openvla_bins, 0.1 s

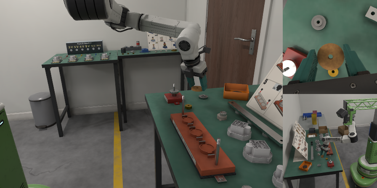R 251 -38 947, 34 74 58, 68 24 -69, 53. Base. Camera 411, -4 -93 -36

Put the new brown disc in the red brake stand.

115 117 135 128 122 126 116 128 128 128
